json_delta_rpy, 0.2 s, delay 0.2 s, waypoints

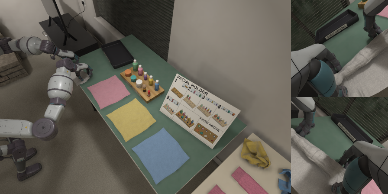R 868 -93 33, 0 -1 -100, 96 29 0, 47, tips 21 24 153, 30 93 155, 6 89 154. L 844 99 34, 0 0 -100, -100 5 0, 47, tips 21 -24 153, 30 -92 155, 6 -92 154. Base. Camera 664 -1179 1054, 36 48 -80, 79 -61 -1

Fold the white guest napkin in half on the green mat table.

{"right": {"position": {"x": 8.4, "y": 1.1, "z": 2.0}, "rotation": {"roll": 0.1, "pitch": 0.0, "yaw": -0.6}, "grip": 0.40, "thumb": {"thumb_x": -0.2, "thumb_y": -0.6, "thumb_z": 0.0}, "index": {"index_x": -0.1, "index_y": -0.3, "index_z": -0.3}, "middle": {"middle_x": 0.0, "middle_y": 2.9, "middle_z": -0.1}}, "left": {"position": {"x": 7.2, "y": -0.5, "z": 0.0}, "rotation": {"roll": -0.2, "pitch": -0.3, "yaw": -0.6}, "grip": 0.41, "thumb": {"thumb_x": 0.2, "thumb_y": 0.5, "thumb_z": 0.1}, "index": {"index_x": 0.0, "index_y": 0.0, "index_z": -0.1}, "middle": {"middle_x": 0.0, "middle_y": -1.1, "middle_z": 0.0}}, "base": {"forward": -0.1, "left": 0.1, "turn_left": 0.0}}
